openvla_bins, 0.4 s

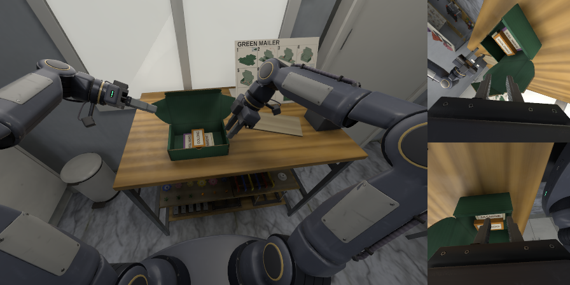R 55 -41 557, -48 63 61, 12 74 -66, 32. L -200 -107 503, 82 21 53, -51 -12 85, 30. Base. Camera 485, 0 -67 -74

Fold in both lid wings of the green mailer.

161 91 128 130 147 113 73 116 130 132 152 118 181 70 128 128 128
